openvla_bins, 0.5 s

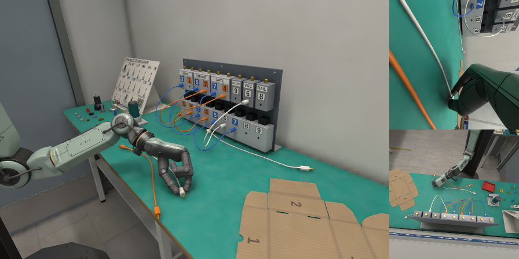R -40 170 673, 27 87 -41, 96 -22 16, 0, tips 18 41 147, 22 70 149, 8 52 87, -14 49 76. Base. Camera 1194, -5 -91 -41

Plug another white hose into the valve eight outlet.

128 105 120 125 113 122 0 128 126 129 128 131 129 128 128 123 128 129 124 128 128 128
